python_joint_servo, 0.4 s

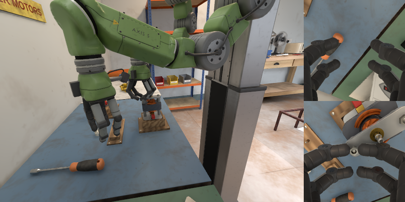R joints -45 -32 59 82 125 140 21, 306 29 961, 0 0 -100, -86 51 0, 9, tips 19 -12 130, 18 12 130, -18 10 131, -18 -10 131. L joints 13 -28 60 79 59 -147 -11, 411 273 981, 0 0 -100, -54 84 0, 45, tips 18 30 146, 18 -31 147, -18 -30 146, -18 30 147. Torso joints 836. Base. Camera 311 593 1174, -8 -93 -37, -99 11 -6
right.servo_j([-0.791, -0.558, 1.033, 1.428, 2.190, 2.452, 0.373])
right.gripper.move(0.009)
right.move_thumb(0.019, -0.012, 0.130)
right.move_index(0.018, 0.012, 0.130)
right.move_middle(-0.018, 0.010, 0.131)
right.move_ring(-0.018, -0.010, 0.131)
left.servo_j([0.228, -0.485, 1.055, 1.387, 1.035, -2.558, -0.194])
left.gripper.move(0.045)
left.move_thumb(0.018, 0.030, 0.146)
left.move_index(0.018, -0.031, 0.147)
left.move_middle(-0.018, -0.030, 0.146)
left.move_ring(-0.018, 0.030, 0.147)
torso.move(0.836)
base.move(0.000, 0.000, 0.000)

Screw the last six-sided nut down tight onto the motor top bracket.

right.servo_j([-0.791, -0.562, 1.030, 1.432, 2.193, 2.448, 0.368])
right.gripper.move(0.000)
right.move_thumb(0.019, -0.004, 0.125)
right.move_index(0.018, 0.000, 0.123)
right.move_middle(-0.018, -0.003, 0.123)
right.move_ring(-0.018, 0.004, 0.123)
left.servo_j([0.228, -0.486, 1.056, 1.387, 1.035, -2.558, -0.193])
left.move_thumb(0.018, 0.029, 0.147)
left.move_index(0.018, -0.030, 0.147)
left.move_middle(-0.018, -0.029, 0.147)
left.move_ring(-0.018, 0.030, 0.146)
